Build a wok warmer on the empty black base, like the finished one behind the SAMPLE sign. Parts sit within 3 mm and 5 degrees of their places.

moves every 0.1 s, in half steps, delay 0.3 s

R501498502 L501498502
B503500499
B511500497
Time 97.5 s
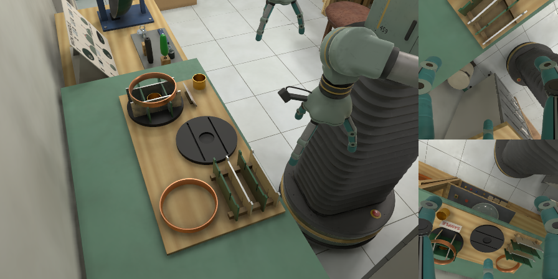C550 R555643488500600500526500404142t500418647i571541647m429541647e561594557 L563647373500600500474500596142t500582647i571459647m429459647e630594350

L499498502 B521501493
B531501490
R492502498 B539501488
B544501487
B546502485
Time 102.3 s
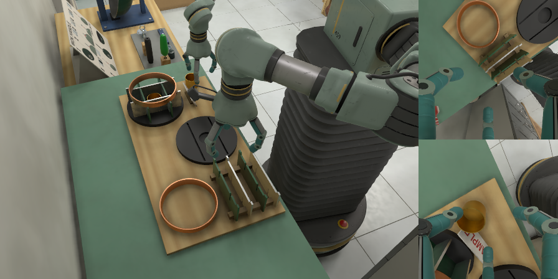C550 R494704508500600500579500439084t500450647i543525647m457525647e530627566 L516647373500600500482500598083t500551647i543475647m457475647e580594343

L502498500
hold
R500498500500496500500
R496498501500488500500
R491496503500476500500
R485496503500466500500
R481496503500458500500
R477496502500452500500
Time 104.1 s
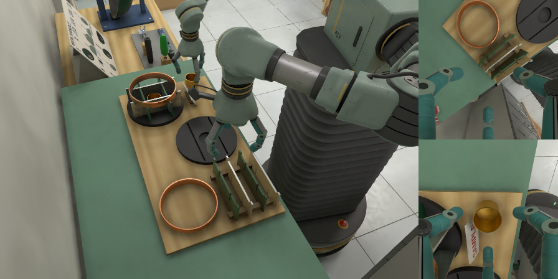C550 R486704509500600499599500487084t500450647i543525647m457525647e528625563 L516647373500600500482500598083t500551647i543475647m457475647e580594343

R502532500502500502500t500505500 L509512506500482500500t500488500i490506500m510506500
R502544500t500505500i496498500m504498500 L514524511500470500500i490506500m510506500
R502544500t500505500i496498500m504498500 L518534513500460500500t500488500i489506500m511506500
R502532500t500505500i495498500m505498500 L522538516500452500500t500487500i489506500m511506500
R504522501t500505500i495498500m505498500 L524540516500450500500t500487500i489506500m511506500
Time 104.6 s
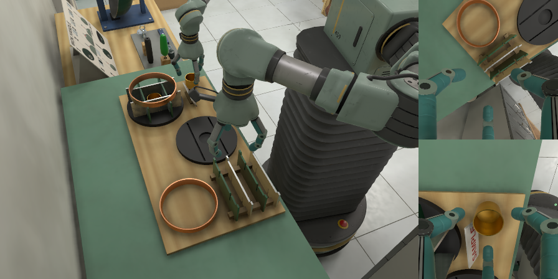C550 R486708509500600500599500487076t500454647i540523647m460523647e528627562 L517649373500600500474500597066t500541647i536479647m464479647e580595343

Rt500505500i495497500m505497500 L525542519500448500500t500493499i495503499m505503499
Rt500505500i496497500m504497500 L523542518500448500500t500495498i493504498m507504498
Rt500505500i496497500m504497500 L523542518500448500500t500496500i497502500m503502500
Rt500505500i495497500m505497500 L523542518500448500500t500497499i497502499m503502499
Rt500505500i495497500m505497500 L523540518500450500500t500493498i493505497m507505497
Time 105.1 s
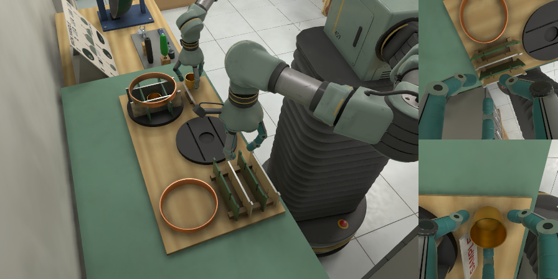C550 R486713508499600500599501487062t500461647i534520647m466520647e527630561 L521657376500600500443500582039t500527646i524486646m476486646e581601340

Rt500505500i495497500m505497500 L524542516500450500500t500499500i499501500m501501500
Rt500505500i495497500m505497500 L524542516500448500500t500497499i496502499m504502499
R502494500t500501500i499500500m505497500 L522542516500448500500t500495499i493504498m507504498
R502474500t500503499i496498499m504498499 L521542518500448500500t500500501i500500501m500500501
R502448500t500508497i490494496m509495496 L523542518500450500500t500497500i496502499m504502499
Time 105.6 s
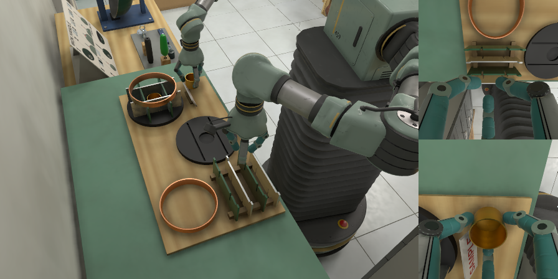C550 R486713508499600500599501487049t500468647i529516647m472516647e527630561 L525666380500600500418500557027t500522645i519489645m481489645e582607338

R502410502t500513496i484491494m514492494 L523540518500448500500t500505502i506497503m494497503
R503382496i483490493m515491493e499428504 L524542516500448500500e496524501
R509380473t500512496 L524542516500448500500e498536498
R516398442 L524542516500450502500
R523438405t500512496 L524542516500448500500
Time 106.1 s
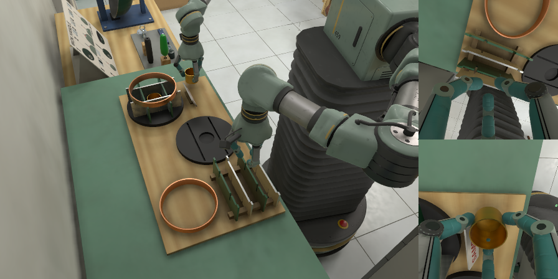C550 R486702509499600500599501487046t500469646i527516647m474515646e528623563 L529675383501600500403501524026t500522646i518490646m482490646e582614337

R527476379 L522540516500448500500
R530502365 L520538516500448500500
R531514359 L518534513500450500500
R533516358 L518540515500454500500
R535516358 L518546515500462500500
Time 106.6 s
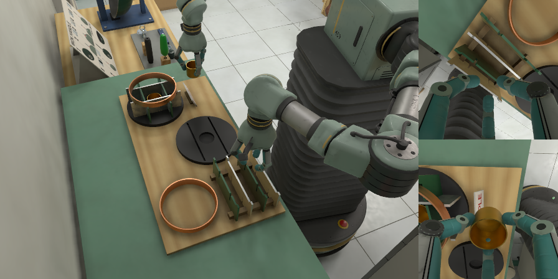C550 R490690490499600500599501487046t500469646i527516646m474515646e523616551 L533684386500600500401500488031t500523647i520489647m480489647e582621336

R535516358 L516554513500474500500
R535516358 L511552508
R533516360 L508538503
R532520362 L504520503
R530538375
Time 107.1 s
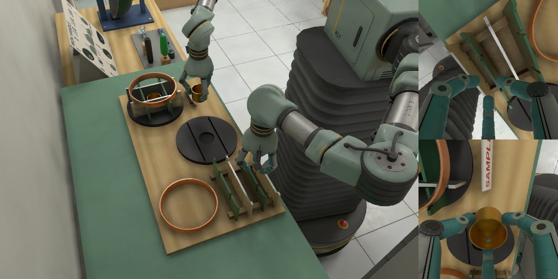C550 R496694461500600501599501487046t500469646i527516646m474515646e518620527 L536694388501600500407501464031t500523647i520489647m480489647e583628337

R527558393
R518566432
R510562465
R504540490
hold
